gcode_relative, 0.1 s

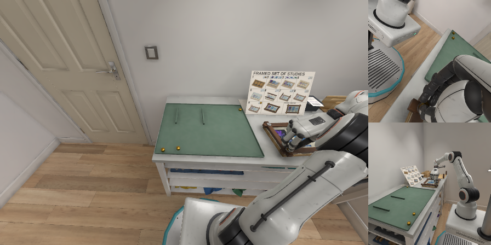R 449 -325 80, -2 0 -100, -18 98 0, 5, tips 24 53 175, 33 77 177, 9 81 177, -14 61 79, -31 60 72. Base. Camera 21 167 609, 70 10 -71, 15 -99 0

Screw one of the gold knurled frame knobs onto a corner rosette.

G91 G1 X0.0 Y0.0 Z0.0 A0.0 B0.0 C0.0 S14.8
M100 (thumb) 0.2 -0.9 -0.2
M100 (index) -0.3 1.0 -0.3
M100 (middle) 0.0 1.1 -0.4
